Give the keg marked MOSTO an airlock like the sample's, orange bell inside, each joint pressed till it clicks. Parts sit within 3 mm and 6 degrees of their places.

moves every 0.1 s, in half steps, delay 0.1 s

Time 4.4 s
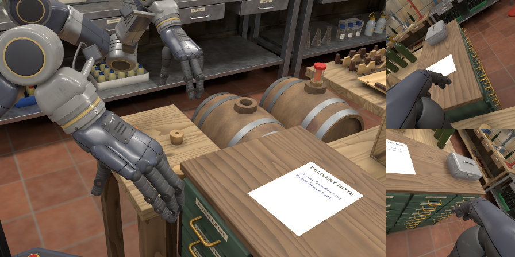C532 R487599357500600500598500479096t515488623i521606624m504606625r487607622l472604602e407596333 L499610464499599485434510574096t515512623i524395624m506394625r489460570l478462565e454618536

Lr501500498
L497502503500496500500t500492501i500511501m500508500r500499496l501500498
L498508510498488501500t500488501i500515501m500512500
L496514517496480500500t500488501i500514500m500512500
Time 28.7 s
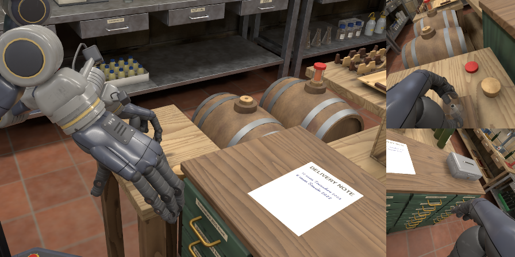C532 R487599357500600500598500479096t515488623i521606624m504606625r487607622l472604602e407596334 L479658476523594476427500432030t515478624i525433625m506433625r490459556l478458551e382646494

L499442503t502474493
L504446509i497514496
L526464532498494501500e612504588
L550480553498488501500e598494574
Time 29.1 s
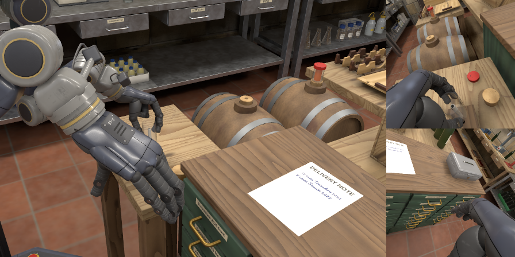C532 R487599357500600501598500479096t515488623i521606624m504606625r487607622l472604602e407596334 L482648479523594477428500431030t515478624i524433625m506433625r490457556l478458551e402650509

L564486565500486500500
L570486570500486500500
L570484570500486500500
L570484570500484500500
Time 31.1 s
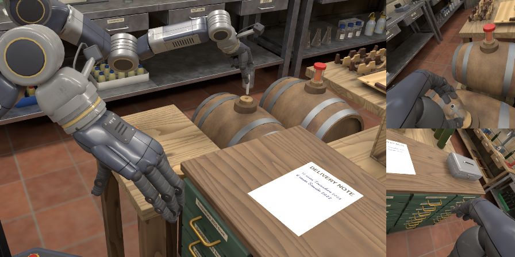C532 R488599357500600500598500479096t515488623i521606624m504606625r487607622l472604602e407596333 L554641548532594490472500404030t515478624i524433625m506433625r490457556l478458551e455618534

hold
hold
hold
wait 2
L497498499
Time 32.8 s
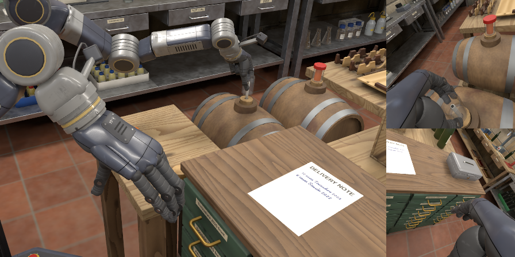C532 R488599357500600500598500479096t515488623i521606624m504606625r487607622l472604602e407596334 L554647547527596492472500404030t515478624i524433625m506433625r490457556l478458551e456618533

hold
hold
L497510499t503469490i498516495m499515494e500498504
L497522499t505457482i497522492m499521490
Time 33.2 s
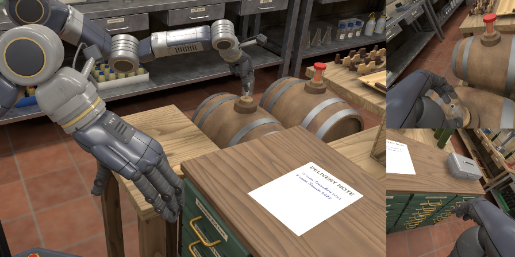C532 R488599357500600500598500479096t515488623i521606624m504606625r487607622l472604602e407596334 L554648547527596492472500404030t515478624i524433625m506433625r490457556l478458551e456618533

L496528502t505456481i497523492
L496532502t505455480i497525491m500523490
L497532499
L497542499
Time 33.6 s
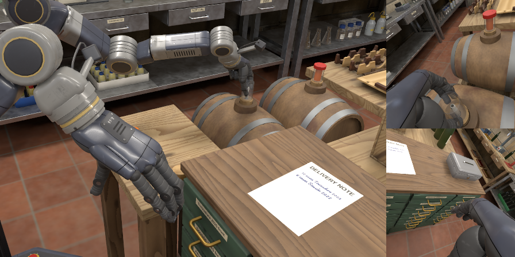C532 R487599357500600500598500479096t515488623i521606624m504606625r487607622l472604602e407596334 L554651547529595493472501404029t516478624i526434625m509433625r490457556l478458551e455619533

L500550500
L500554500
hold
hold
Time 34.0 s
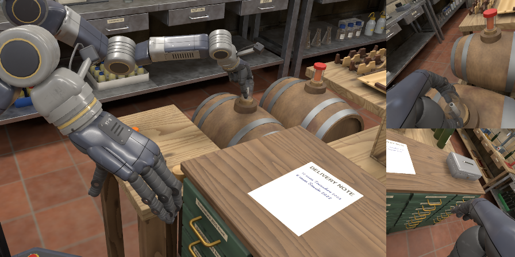C532 R487599357500600501598500479096t515488623i521606624m504606625r487607622l472604602e407596334 L554653548530595493472502404029t515479624i526435625m510434624r490457556l478458551e454620532

hold
L499526498
L499510498
L499500498
L498490496
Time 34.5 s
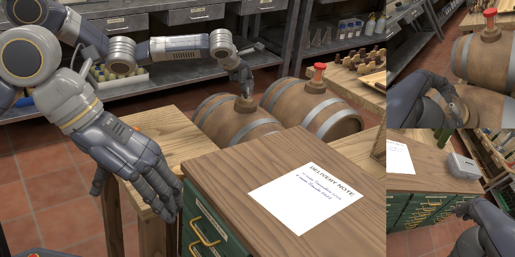C532 R488600357500600500598500479096t515488623i521606624m504606625r487607622l472604602e407596334 L554653548528596493473501404029t515479624i526436625m510434625r490457556l478458551e455619532

L497490497
hold
hold
Lt507453479i495522491m495522490
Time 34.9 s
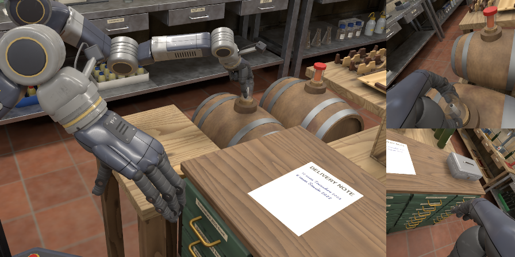C532 R488599357500600500598500479096t515488623i521606624m504606625r487607622l472604602e407596333 L554653548527596492473500404029t514479624i526435625m510434625r490457556l478458551e455620533

Lt505463487i496517494m496517493
L497496497t502487497i498506498m499506498
L497500499t501501500i500499500m502500500
Lt501503500i500498500m502498500
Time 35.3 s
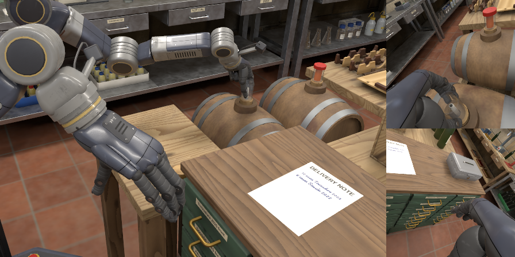C532 R488599357500600500598500479096t515488623i521606624m504606625r487607622l472604602e407596333 L554653547527596493472500404030t513479624i526434625m509433625r490457556l478458551e455620533

L497494499t500503500i500497500m502497500
L497474499t500504500i500496500m501496500
L497452499t501508499i499488499m499489499r500502504l501502503
L498436501t501513500i499482500m499479499r500501504l500501503
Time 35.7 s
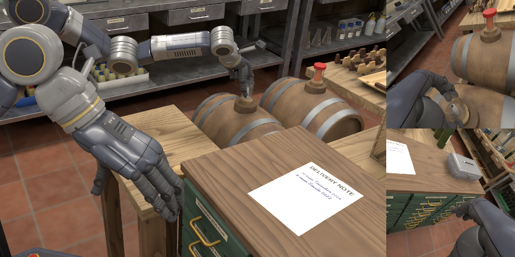C532 R488599357500600500598500479096t515488623i521606624m504606625r487607622l472604602e407596333 L554649547527596492472500404039t514483624i526430626m511428625r490457556l478458551e456618533

L496434502i498484500m497484500r500502507l501502506e517470510
L496456500t500506500m497492500l500501503
Lr500500504l500500503
Lr500500502l500500502
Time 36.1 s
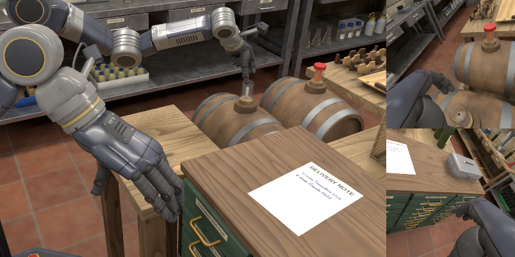C532 R487599357500600500598500479096t515488623i521606624m504606625r487607622l472604602e407596333 L554638547527596492472500404067t515494624i524413625m507411625r490459563l478460557e457614535

Lr500500502
hold
Lt501502501i499497501m499506499l501500501
Lt500507501i496491501m498525490r500500501
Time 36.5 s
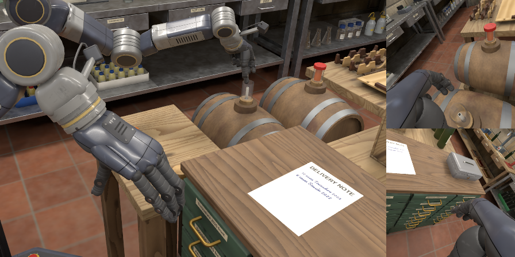C532 R488599357500600500598500479096t515488623i521606624m504606625r487607622l472604602e407596334 L554638547527596492472500404067t515495624i524412626m507413625r490459565l478460558e457614535

Lt500513500i493486499m498538472
Lt500515498i493486497m500537457l500501501
Li497491498m500521463
Lm500507480
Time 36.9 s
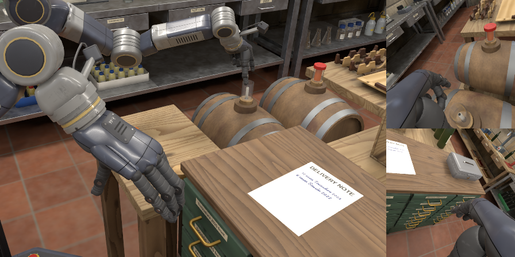C532 R488599357500600500598500479096t515488623i521606624m504606625r487607622l472604602e407596334 L554638547527596492472500404069t515510623i517396624m505456584r490459566l478461560e457614535

L498498501i498498500m501502493
Lm501500495
Lt500501500
hold
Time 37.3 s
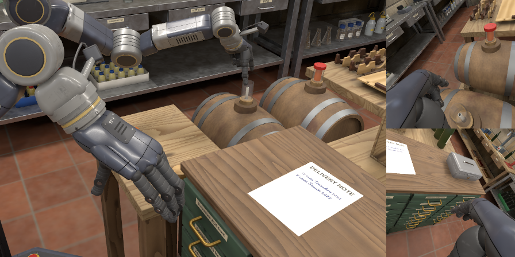C532 R488599357500600500598500479096t515488623i521606624m504606625r487607622l472604602e407596334 L554638547527596492472500404071t515512623i515396624m506457575r490459566l478461560e457614535

L496498500t500494502i500503501m500500499
L476492490t501483501i500511501
L448484478500498500500i500512501
L423492467500496500500t500489500i500511500
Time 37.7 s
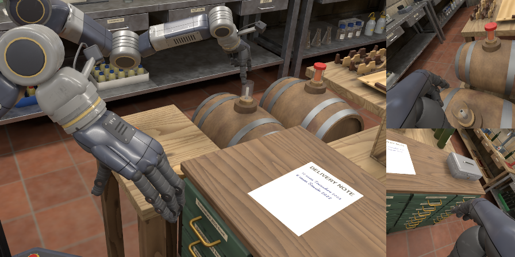C532 R488599357500600500598500479096t515488623i521606624m504606625r487607622l472604602e407596334 L549636545527596492473500404052t516498625i515406626m506457574r490459566l478461560e455618535

L409510458500496500500t500490500i500510500
L404520456499494498500i500511500
L401522454t500494500i500505500e442554490
L401524454498494501500t500496500i500504500e441548488
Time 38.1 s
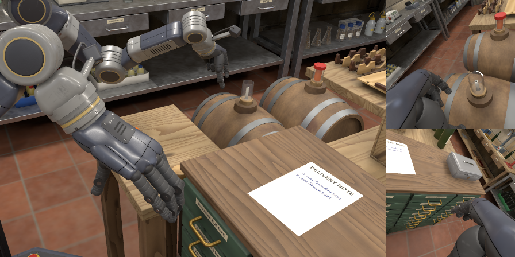C532 R488599357500600500598500479096t515488623i521606624m504606625r487607622l472604602e407596334 L528640535529595493476500403037t516489625i515417626m506457574r490459566l478461560e442631534

L402524456498494501500i500503500
L401522454500496500500t500484498i501517498m500500498r500500498l501499498
L401522454500494500500t499500500i500502500m499500500r500501500l501500500
L401524454t500502500m500500501r500500501
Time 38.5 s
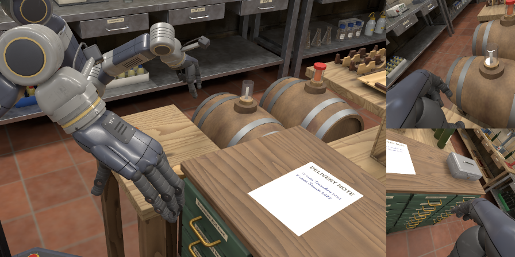C532 R488599357500600500598500479096t515488623i521606624m504606625r487607622l472604602e407596334 L506645526530595494481500402022t515480624i516428625m506457573r490460565l479461559e427641527

L402524456500496500500m500500501l500500501e424536458
L402524456500494500500t500503500e418532448
L402524456500494500500e404528425
L404522456500496500500i500499500e388518397
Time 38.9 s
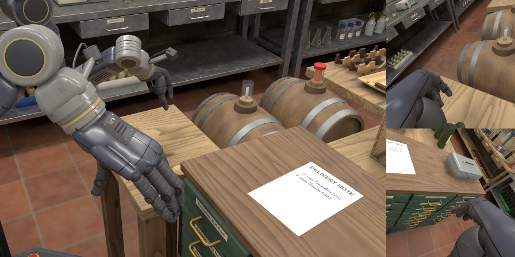C532 R488599357500600500598500479096t515488623i521606624m504606625r487607622l472604602e407596334 L485650516531595495484500401033t515487624i515421626m506457574r490459566l479461560e406649514

L408520456498496501500e378498379
L419526462498496501500e375476387
L431540470501496502500e382462419
L454534484e422470459
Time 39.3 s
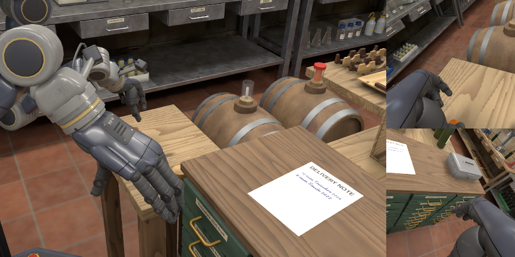C532 R487599357500600501598500479096t515488623i521606624m504606625r487607622l472604602e407596334 L467656507531595496487500401034t515487624i515420626m506457574r490459566l479461560e379645490

L481516495
hold
L501500502500500500500
Lt500499500i500501500
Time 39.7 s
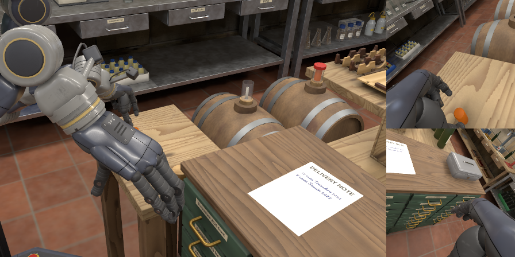C532 R488599357500600500598500479096t515488623i521606624m504606625r487607622l472604602e407596334 L465658507531595496488500401034t515487624i515420626m506457574r490459566l479461560e375643489

L498512501t500495500i500505500e495500504
L500532500e489498509
L501538502t500495500i500505500e488496507
L502534504t500496500i500506500e490496506
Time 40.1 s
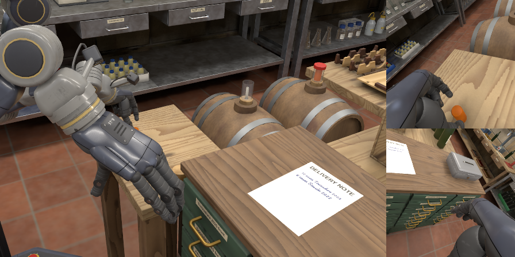C532 R487599357500600500598500479096t515488623i521606624m504606625r487607622l472604602e407596334 L465663506531595496488500401027t515482624i515424626m506457574r490459566l479461560e372643490

L499524503t500496500i500506500e494498507
L498514501t500496500i500506500
Lt500496500i500506500
Lt500496500i500506500
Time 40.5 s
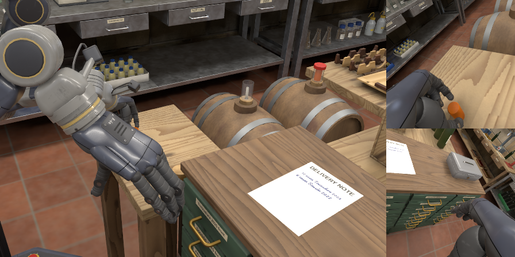C532 R488599357500600500598500479096t515488623i521606624m504606625r487607622l472604602e407596334 L465667506531595496488500401019t515478624i516431626m506457574r490459566l479461560e371642491

L499500503t500496500i500506500
Lt500495500i500506500
Lt500495500i500506500
Lt499495500i500506500
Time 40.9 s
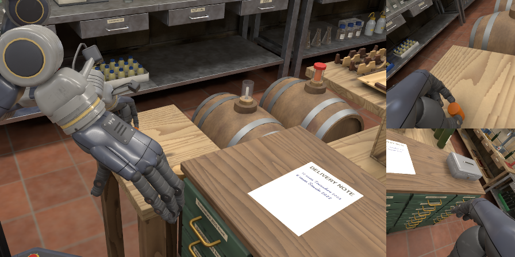C532 R488599357500600500598500479096t515488623i521606624m504606625r487607622l472604602e407596334 L465667506531595496488500401011t515474625i515438626m506457574r490459566l479461560e371642490

Lt500497499i501504498
L499500503t500492498i501509497m500500498r500500498l500500498
Lt501487496i502513495m500500497r500500497l501500497
Lt502486496
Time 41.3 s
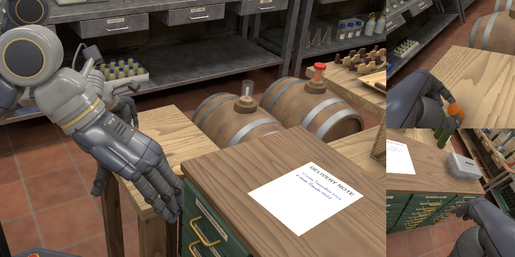C532 R488599357500600500598500479096t515488623i521606624m504606625r487607622l472604602e407596334 L465667507531595496488500401010t515473624i515440625m506456573r490459565l479461558e371642490

Lt501486496i502513496m500500497r500500497l501499497
Lm500500497r500500497
Lm500500497l500500498
Lm500500497r500500497l500500498
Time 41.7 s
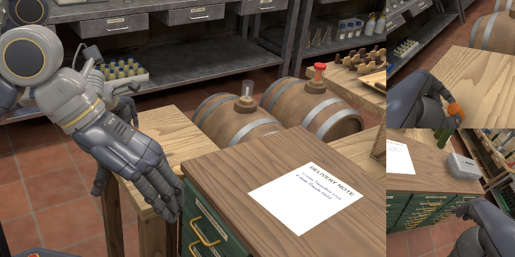C532 R488599357500600500598500479096t515488623i521606624m504606625r487607622l472604602e407596334 L465667507531595496488500401009t515472624i515439626m506456569r490460561l479460555e371642490

hold
Lt501487497m500500497r500499497l500499498
hold
Lm500500497r500499497l500499498
hold
L499496503m500499497r500499498l500499498
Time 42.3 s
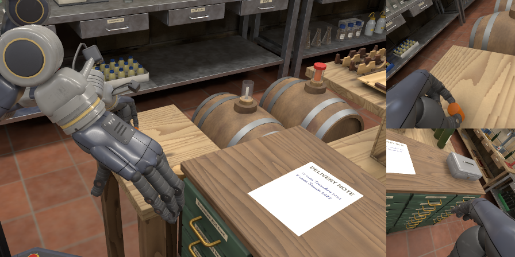C532 R488599357500600500598500479096t515488623i521606624m504606625r487607622l472604602e407596334 L465667507531595496488500401010t515472624i515439626m506456565r490459557l478459552e371642490

L499476503
L507458506
L534456519500502500500
L563462532500504500500
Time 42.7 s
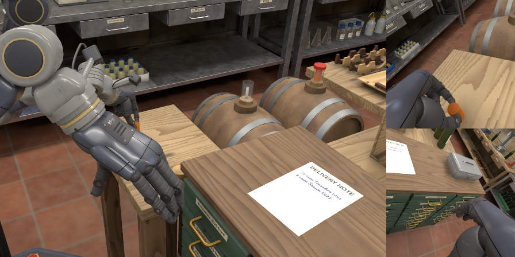C532 R487599357500600500598500479096t515488623i521606624m504606625r487607622l472604602e407596334 L469660508531595496487500401010t515472624i515439626m507455563r490458556l478458551e379646494

L580460541500504500500
L586458545500504500500
L587456544500506500500
L585454543
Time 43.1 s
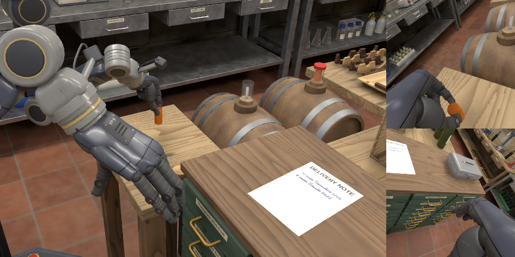C532 R488599357500600500598500479096t515488623i521606624m504606625r487607622l472604602e407596334 L488651517530595495484500401010t515472624i515439626m507455563r490458556l478458551e408649511

L584454541499504498500
L587454542499506498500
L587454542499506498500
L585454543499504498500
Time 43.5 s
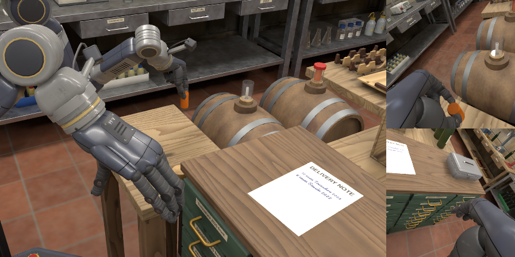C532 R488599357500600500598500479096t515488623i521606624m504606625r487607622l472604602e407596334 L508641526530595494480500402010t515472624i515439626m507455563r490458556l478458551e429642523

L585454543500504500500
L587454542500504500500e570446534
L586456540501506497500e564442530
L585456543501504497500
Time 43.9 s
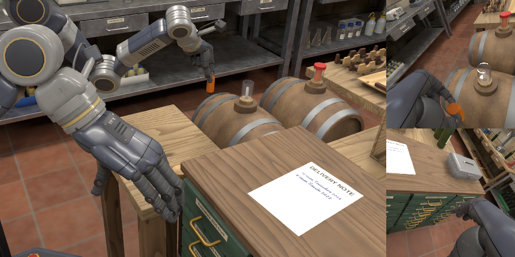C532 R488599357500600500598500479096t515488623i521606624m504606625r487607622l472604602e407596334 L527631535529595493477500403010t515472624i515439626m507455563r490458556l478458551e445630530

L585456543499504498500
L582460542501506497500
L579476539
L570496534501504497500
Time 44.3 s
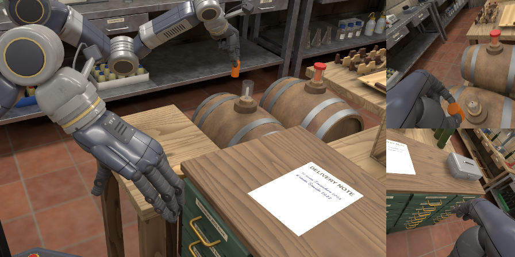C532 R488599357500600500598500479096t515488623i521606624m504606625r487607622l472604602e407596334 L547623544529595491473500404010t515472624i515439626m507455563r490458556l478458551e457616532

L547524524
L523540514
L507530506
hold
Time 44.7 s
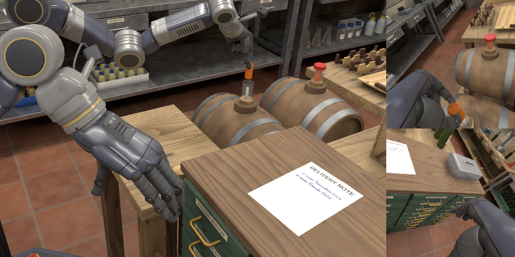C532 R488599357500600500598500479096t515488623i521606624m504606625r487607622l472604602e407596334 L554629547530595491472500404010t515472624i515439626m507455563r490458556l478458551e459614531

hold
hold
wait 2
L497498499
hold
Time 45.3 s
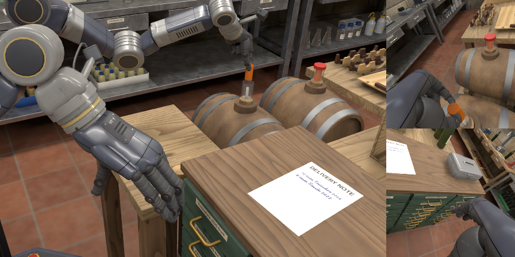C532 R488599357500600500598500479096t515488623i521606624m504606625r487607622l472604602e407596334 L554629547530595491472500404010t515472624i515439626m507455563r490458556l478458551e459615531

hold
L497502499
L500516500
L500532500498500501500
L500538500
